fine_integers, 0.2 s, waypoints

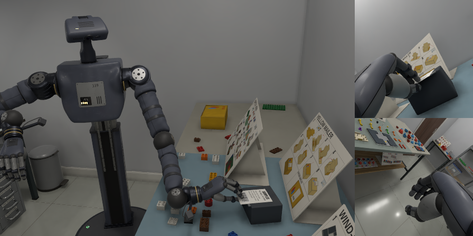R 499 -200 201, 24 6 -97, 94 25 24, 21, tips 15 29 125, 21 65 125, 4 65 125, -12 66 122, -28 67 109. L 589 556 78, 2 87 -50, -1 -50 -87, 2, tips 15 -38 125, 21 -55 126, 4 -55 125, -13 -52 122, -27 -52 109. Base. Camera 1438 276 726, -93 8 -36, 11 99 -5
49930,-19996,20123,18111,23639,2925,2065,1514,2941,12474,2107,6492,12491,386,6520,12539,-1226,6553,12183,-2751,6725,10936,58901,55564,7812,-20940,275,-130,219,1495,-3789,12532,2116,-5499,12579,372,-5517,12479,-1303,-5207,12151,-2733,-5249,10948,0,0,0

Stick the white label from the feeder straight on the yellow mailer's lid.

49932,-19959,20132,18109,23640,2918,2087,1526,2909,12482,2105,6507,12547,384,6522,12481,-1228,6547,12186,-2759,6783,10934,58888,55688,7767,-20947,266,-128,0,1648,-4877,12124,2019,-4634,12342,420,-4998,12443,-1211,-4996,12112,-2741,-4931,10953,10,0,-1
